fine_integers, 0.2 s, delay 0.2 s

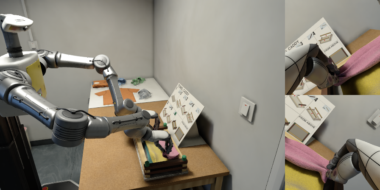R 758 -307 114, 31 0 -95, 95 0 31, 1, tips 16 37 135, 23 54 135, 6 54 137, -11 52 132. L 754 -106 113, 31 0 -95, -95 0 -31, 1, tips 16 -36 135, 27 -50 135, 8 -56 138, -11 -51 132. Base. Camera 492 -1099 771, 17 90 -39, 98 -20 -2
75783,-30726,11369,20523,20486,3222,114,1621,3658,13457,2298,5383,13548,649,5401,13718,-1104,5163,13165,75383,-10642,11343,-20495,20490,-3221,136,1603,-3551,13461,2721,-5039,13451,814,-5576,13782,-1095,-5117,13173,0,0,0

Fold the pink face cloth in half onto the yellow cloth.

73556,-30770,10707,20539,20492,3212,32,1821,5966,12666,2134,4005,12953,618,4492,13175,-1105,5158,13165,73197,-10694,10731,-20493,20512,-3210,0,1901,-5932,12645,2161,-4036,13031,613,-4481,13198,-1095,-5159,13155,5,6,2
